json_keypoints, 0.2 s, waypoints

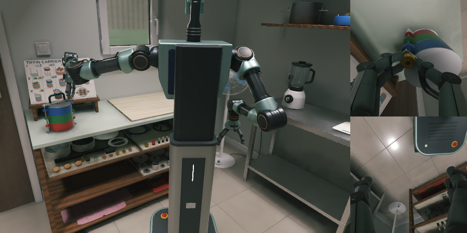R 161 -267 794, 0 0 -100, 0 100 0, 126, tips 0 -75 146, 12 74 147, -12 74 147. L 407 717 997, 0 16 -99, -100 -2 0, 17, tips 0 18 144, 12 -17 146, -12 -16 146. Base. Camera -1075 155 1465, 92 -7 -38, -6 -100 3
{"right": {"points": [161.8, -266.6, 914.4, 161.5, -339.8, 794.5, 161.5, -193.7, 794.4], "thumb": [0.0, -74.9, 145.6], "index": [11.5, 73.7, 146.7], "middle": [-11.5, 73.7, 146.7]}, "left": {"points": [407.3, 697.2, 1115.4, 388.2, 716.1, 996.9, 425.4, 717.0, 996.9], "thumb": [0.0, 17.8, 144.5], "index": [11.5, -17.0, 145.8], "middle": [-11.5, -16.0, 145.9]}, "base": [0.0, 0.0, 0.000]}

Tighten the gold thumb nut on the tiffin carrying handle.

{"right": {"points": [162.0, -266.9, 914.3, 161.7, -340.0, 794.4, 161.6, -193.9, 794.3], "index": [11.5, 73.6, 146.8], "middle": [-11.5, 73.6, 146.8]}, "left": {"points": [403.2, 697.1, 1115.9, 395.2, 717.9, 997.5, 417.3, 714.4, 997.5], "thumb": [0.0, 6.4, 140.0], "index": [11.5, -7.9, 142.8], "middle": [-11.5, -7.5, 142.9]}, "base": [0.1, 0.0, 0.000]}
